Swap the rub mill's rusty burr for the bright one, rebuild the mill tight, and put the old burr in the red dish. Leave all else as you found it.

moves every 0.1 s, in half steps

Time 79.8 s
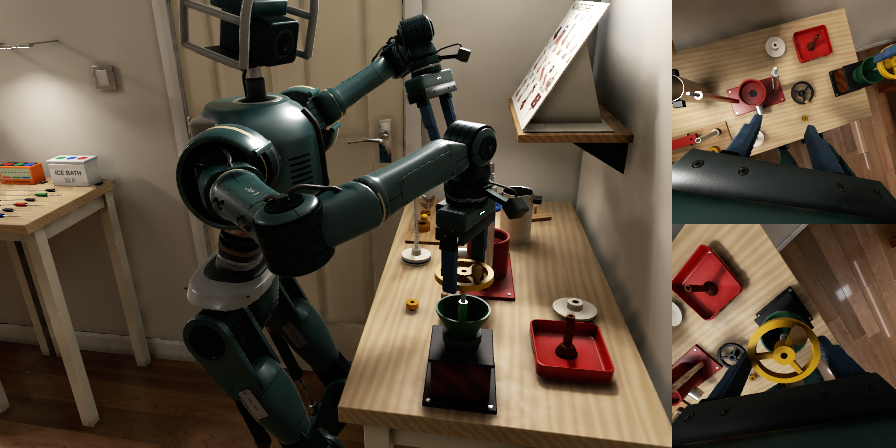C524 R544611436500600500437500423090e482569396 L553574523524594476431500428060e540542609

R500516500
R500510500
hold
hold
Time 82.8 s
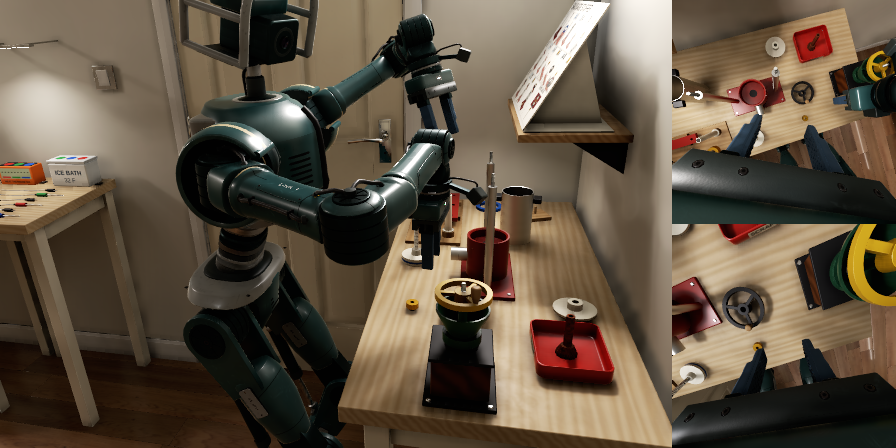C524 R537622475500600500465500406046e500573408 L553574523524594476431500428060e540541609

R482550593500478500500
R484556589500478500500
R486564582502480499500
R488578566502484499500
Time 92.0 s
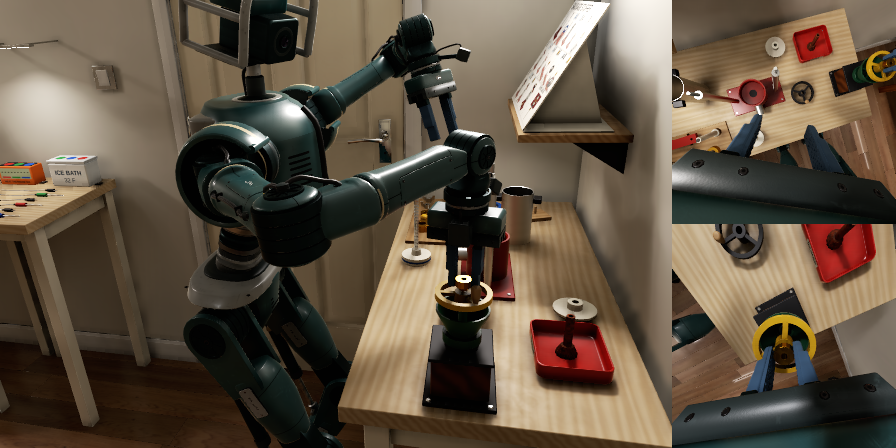C524 R544614436500600500588500453025e481566396 L553574523524594476431500428060e540541609

R500500500500432500500
R500498500500406500500
R500498500500394500500e500498500
R500500500500390500500
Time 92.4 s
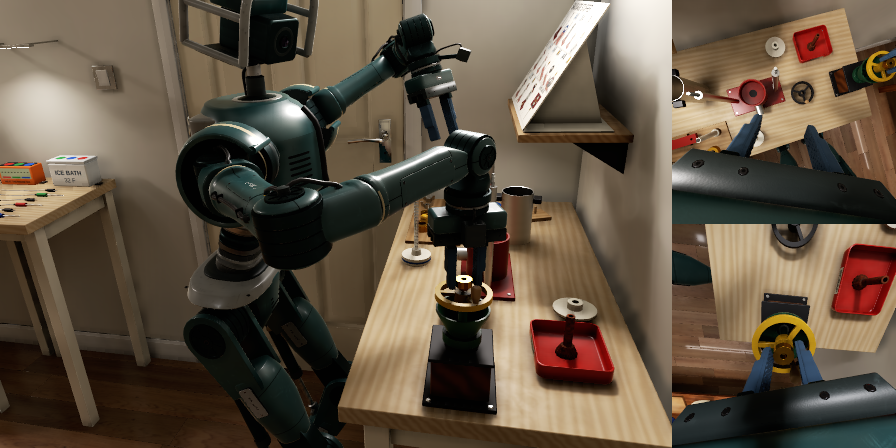C524 R544614436500600500599500517031e481566396 L553574523524594476431500428060e540541609

R500500500502390499500
R500500500502390499500
R500500500499392498500
R500500500499392498500e501494502
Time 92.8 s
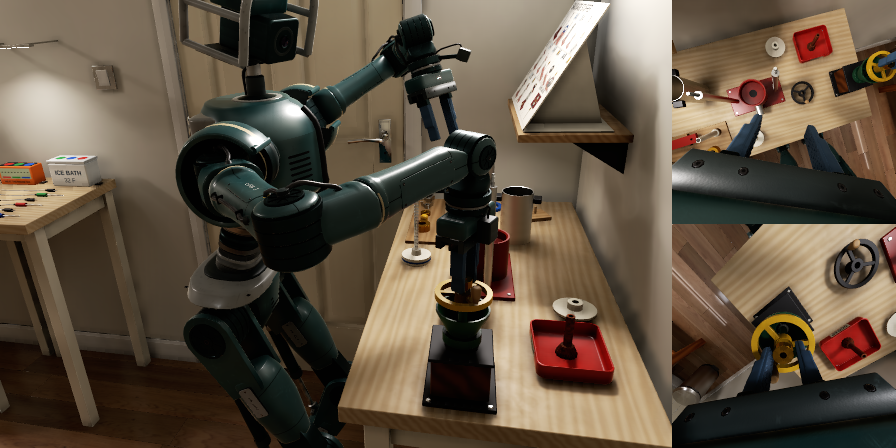C524 R544614436500600500555500583031e481567395 L553574523524594476431500428060e540541609

R500500500500390500500
R500500500500390500500
R500500500500390500500
R500500500500390500500
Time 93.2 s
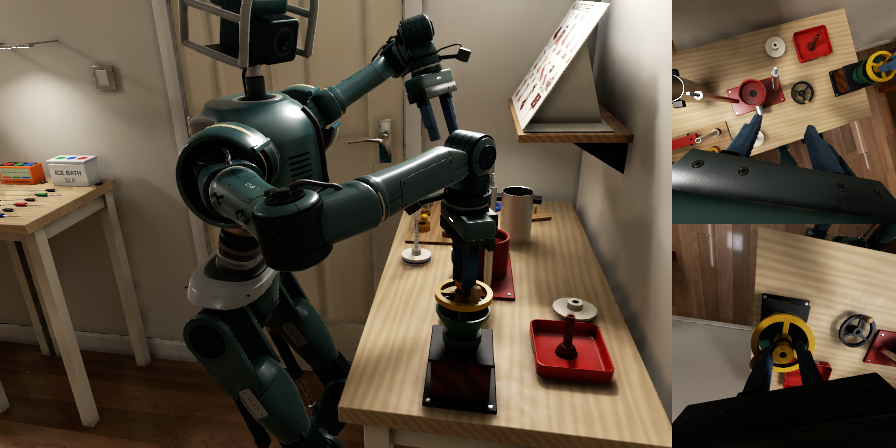C524 R544614436500600500487500599031e482567396 L553574523524594476431500428060e540541609

R500500500500392500500
R500500500502392499500
R500500500502390499500e496496498
R500502500499390498500
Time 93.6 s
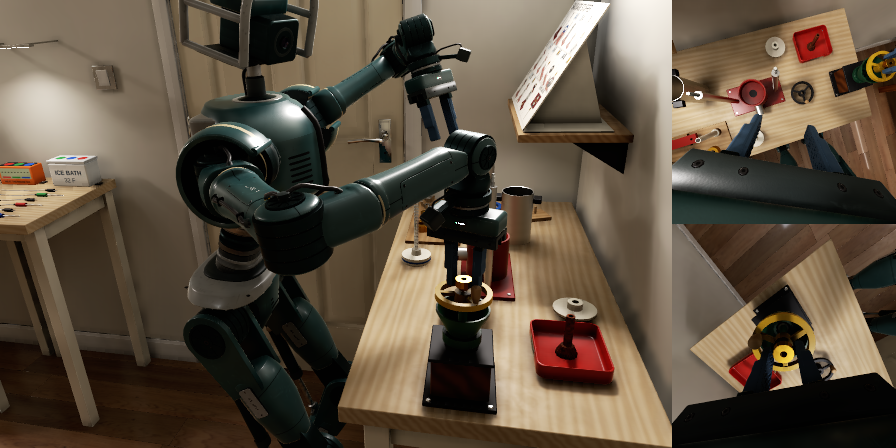C524 R544614436500600500413499550031e481568395 L553574523524594476431500428060e540541609

R500500500499390498500
R500500500500390500500
R500500500500392500500
R500500500500392500500
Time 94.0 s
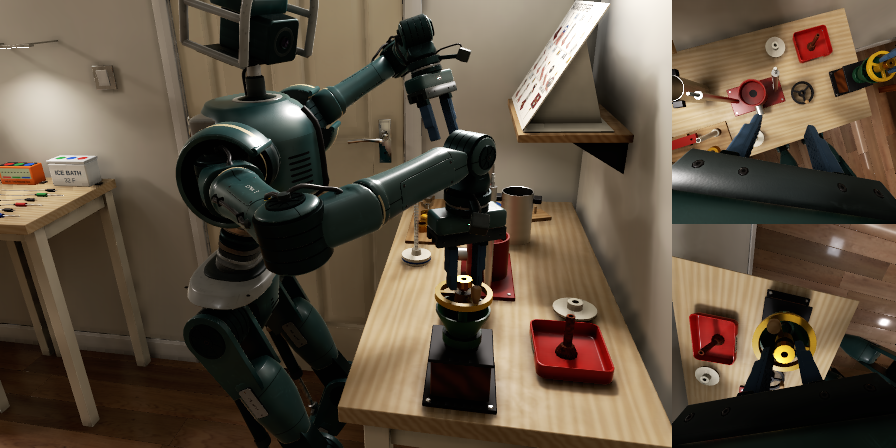C524 R544614436500600500404500472031e482569395 L553574523524594476431500428060e540541609

R500500500500390500500
R500500500500390500500e500498500
R500500500500390500500
R500500500502390499500
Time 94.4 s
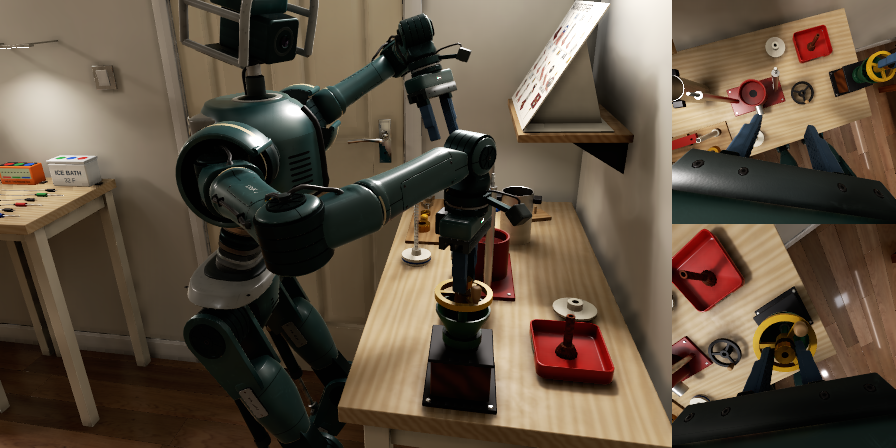C524 R544614436500600500455500411031e482569396 L553574523524594476431500428060e540541609

R500500500502390499500
R500500500499406498469
R500500500499482498500e501494502
R500500500500566500500
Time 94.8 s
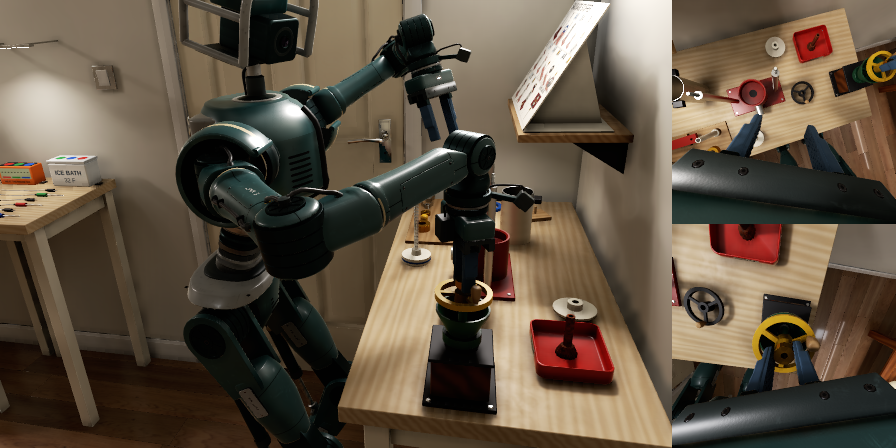C524 R544614436500600500513500401026e481569395 L553574522524594476431500428060e540541609

R500500503501606502500
R500500503501612502500
R500500503501612502500
R500500503501614502500
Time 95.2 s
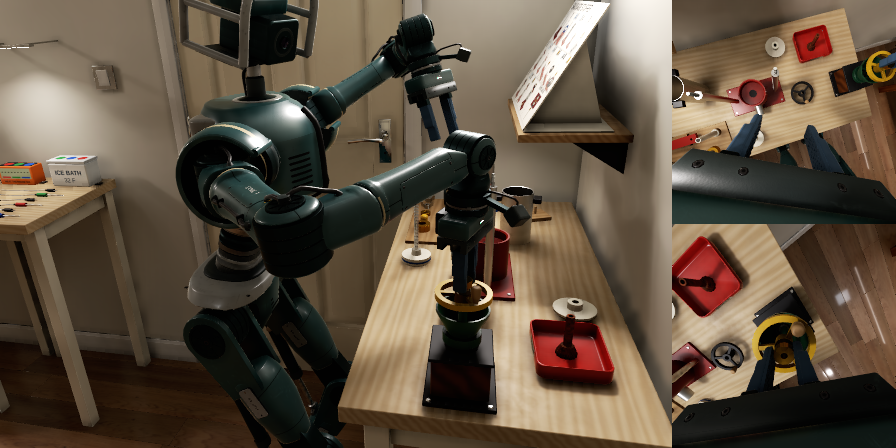C524 R544614435500600500433500425025e482569395 L553574522524594476431500428060e540541609

R500500503501614502500e501490502
R501500504500612500500
R501500504500612500500
R501500504501612502500
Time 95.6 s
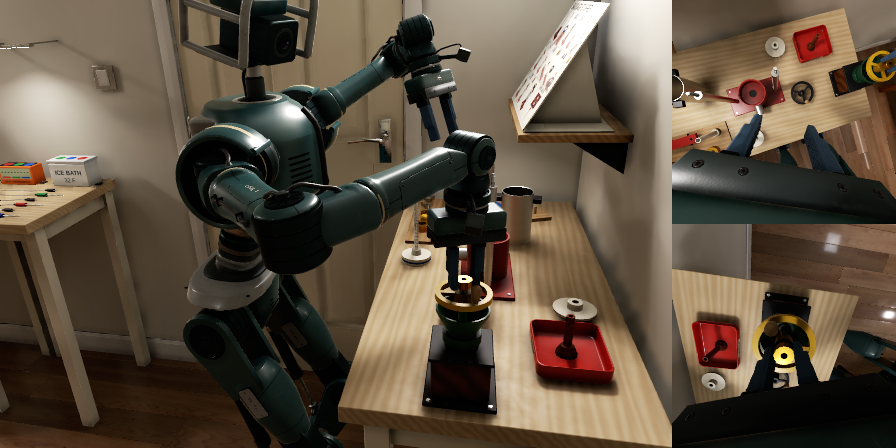C524 R544614435500600499400500500025e481568395 L553574522524594476431500428060e540541609

R501500504501614502500
R501500504500614500500
R501500504500612500500
R502500503502612499500e501492502
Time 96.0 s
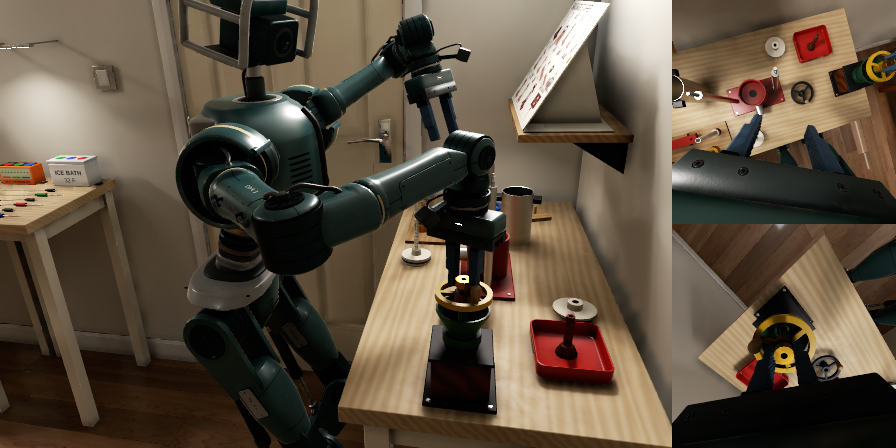C524 R544614435500600499433500574025e481568395 L553574522524594476431500428060e540541609

R502500503502614499500
R502500503501614502500
R502500503501612502500
R502500503502612499500
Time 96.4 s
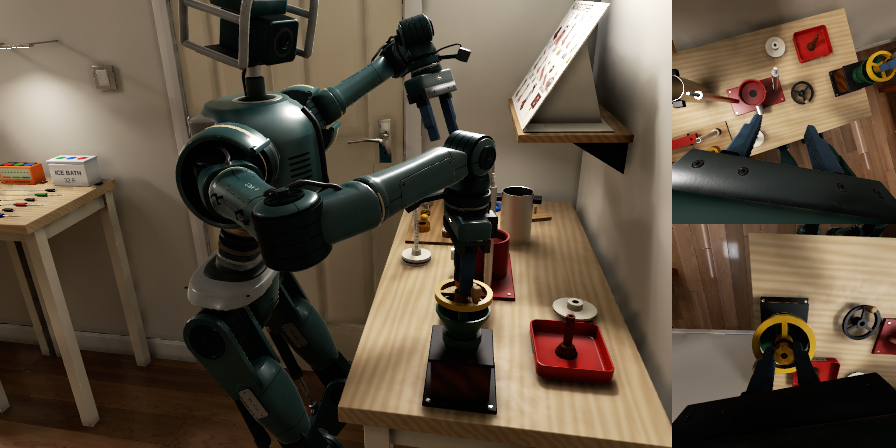C524 R544614436499600500510500600025e481567395 L553574522524594476431500428060e540541609

R502500503502614499500
R502500503500614500500
R502500503500614500500e500494500
R501500502500612500500
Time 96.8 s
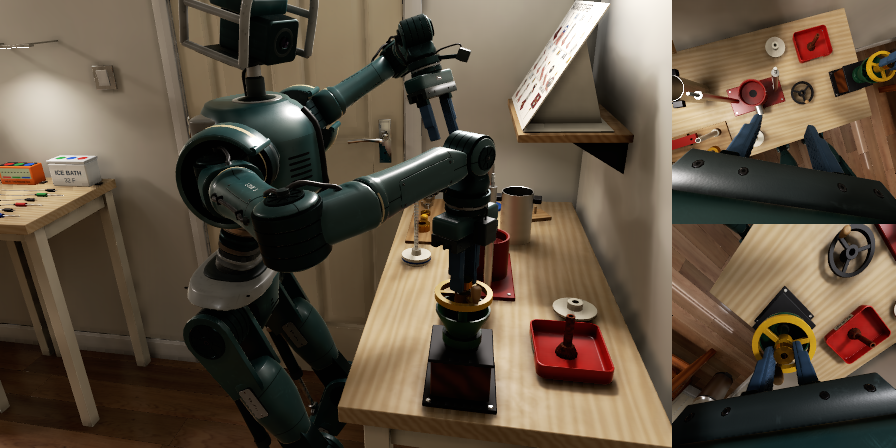C524 R544614436500600500574500567025e481567395 L553574522524594476431500428060e540541609

R501500502500612500500
R501500502500612500500
R501500502500612500500e501492502
R501500502501606502500
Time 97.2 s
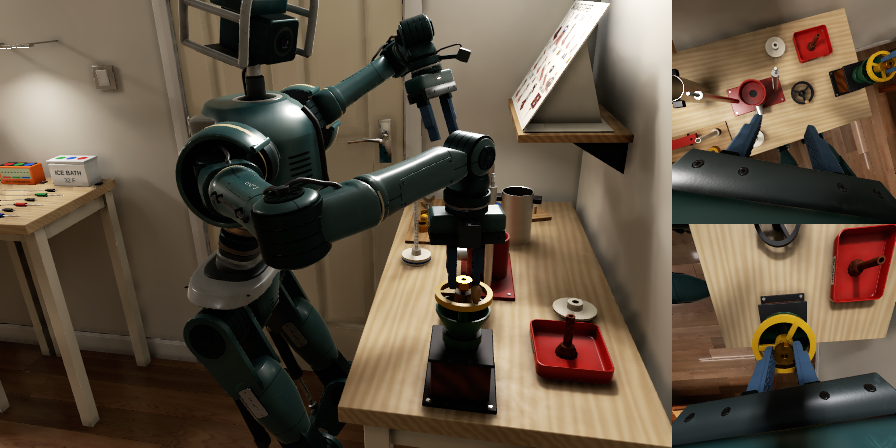C524 R544614436500600500598500480025e481566395 L553574522524594476431500428060e540541609

R501500502501568502500
hold
hold
hold
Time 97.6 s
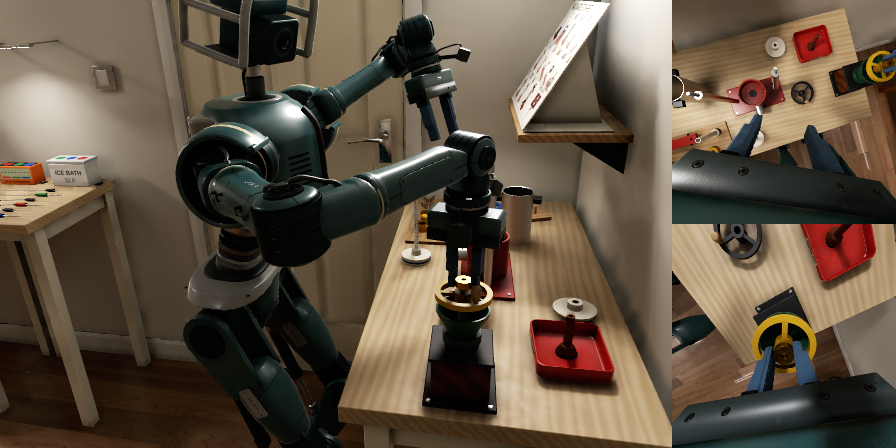C524 R544614436500600500588500452025e481566396 L553574522524594476431500428060e540541609

R501500502500454500510
R501500502500406500506
R500500500500388500500
R499500498500388500500
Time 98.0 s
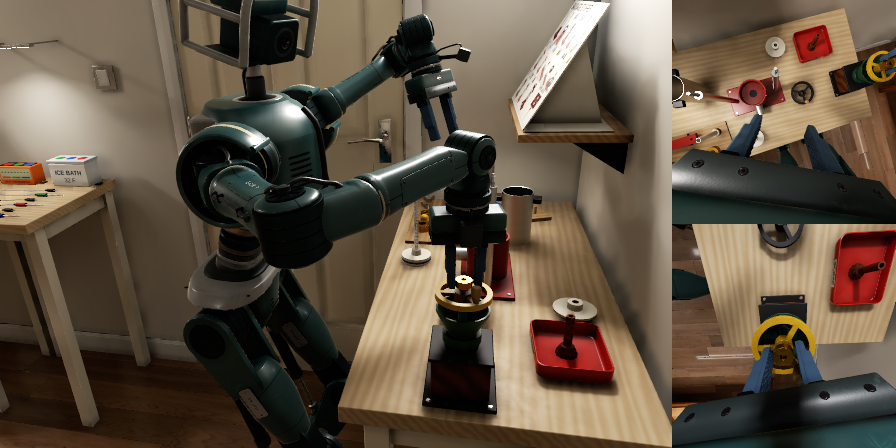C524 R544614436500600500600500504031e482567396 L553574523524594476431500428060e540541609

R499502498500388500500e496496498
R500502500500388500500
R500500500500388500500
R500498500500388500500
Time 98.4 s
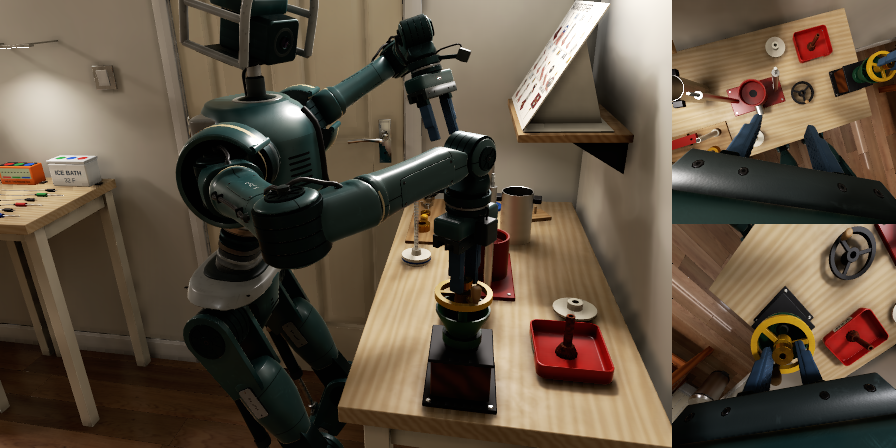C524 R544614436500600500572500570031e481567396 L553574523524594476431500428060e540541609

R500500500502386499500
R500500500502386499500
R500500500499388498500
R500500500499388498500e500498500
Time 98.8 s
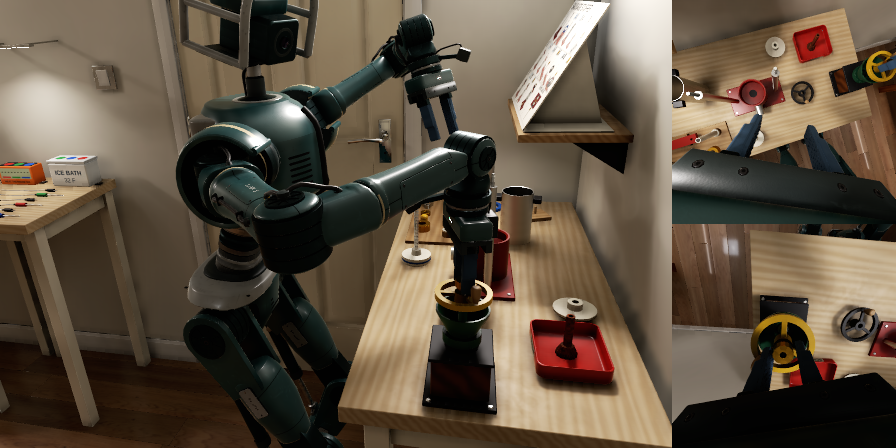C524 R544614436500600500486500599031e481568395 L553574523524594476431500428060e540541609

R500500500500388500500
R500500500500388500500
R500500500500388500500
R500500500500388500500
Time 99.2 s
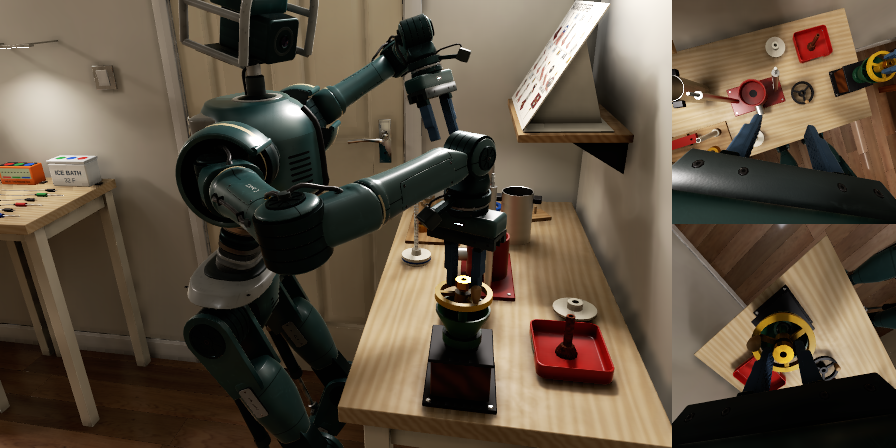C524 R544614436500600500423500564031e482568396 L553574523524594476431500428060e540541609

R500500500500388500500e500500500
R500500500502388499500
R500500500502388499500
R500500500499386498500
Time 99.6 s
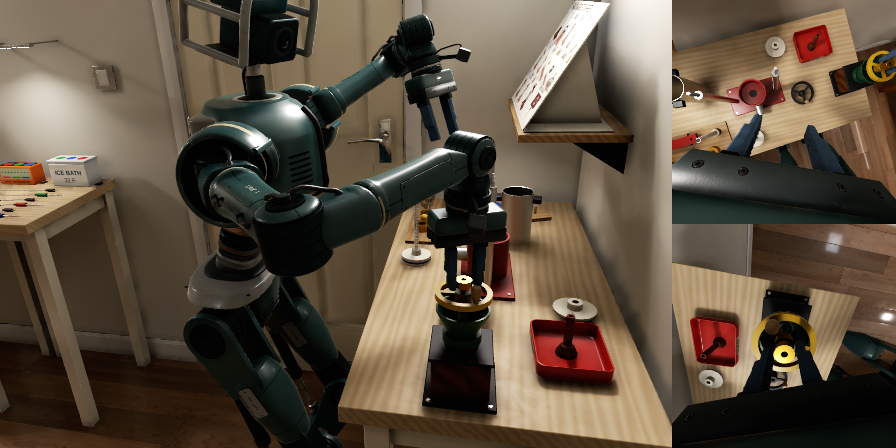C524 R544614436500600500403500476031e482569395 L553574523524594476431500428060e540541609

R500500500499386498500e501494502
R500500500500388500500
R500500500500388500500
R500500500500388500500
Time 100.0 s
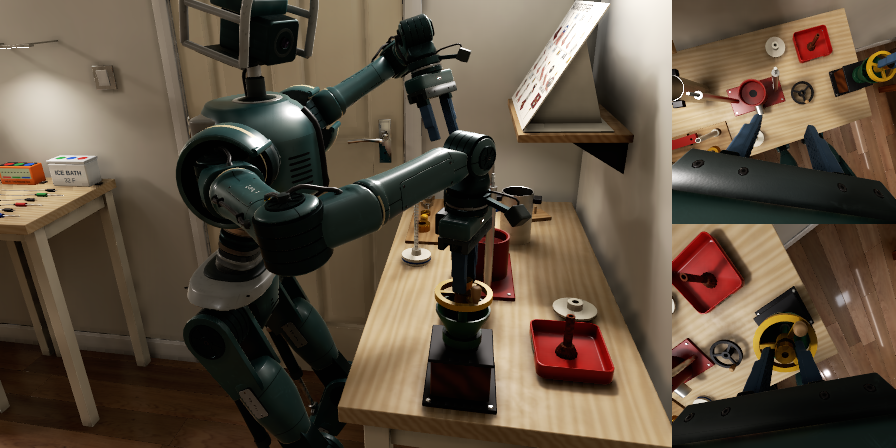C524 R544614436500600500444500417031e482569395 L553574523524594476431500428060e540541609

R500500500500388500500
R500500500500404500469
R500500500500480500500
R501500502500564500500e500496500
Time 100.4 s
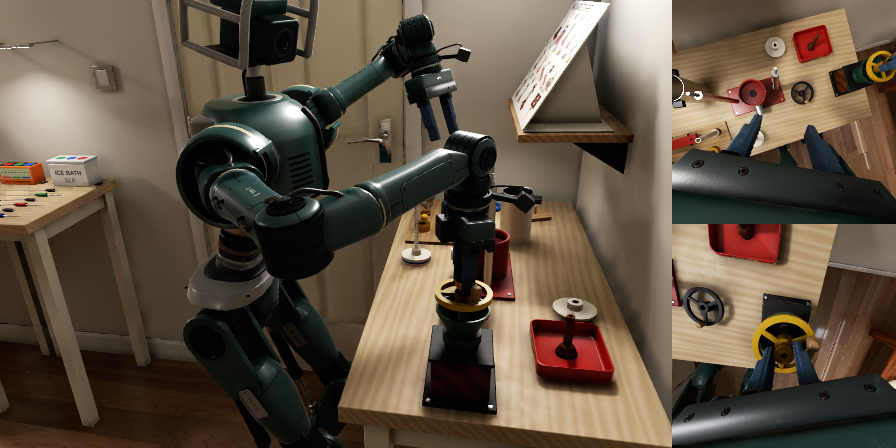C524 R544614436500600500512500401026e482570396 L553574522524594476431500428060e540541609

R500500503500604500500
R500500503500612500500
R500500503500614500500
R500500503500614500500e501492502
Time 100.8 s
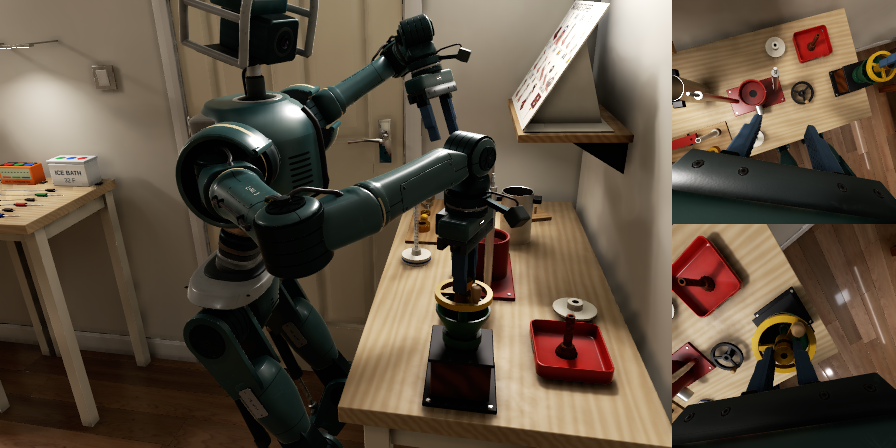C524 R544614435500600500433500425025e482569395 L553574522524594476431500428060e540541609

R500500503501614502500
R500500503501614502500
R501500504500612500500
R501500504500612500500
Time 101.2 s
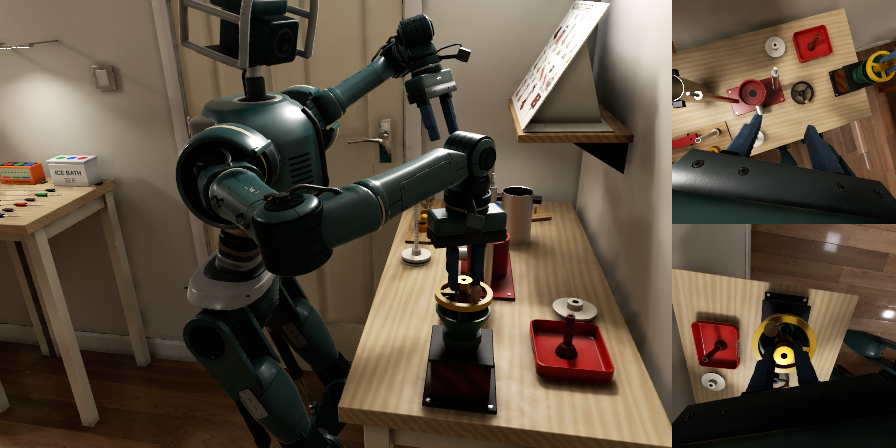C524 R544614435500600500400500499025e481569395 L553574522524594476431500428060e540541609

R501500504500614500500
R501500504500614500500e500494500
R501500504501614502500
R502500503503614500500
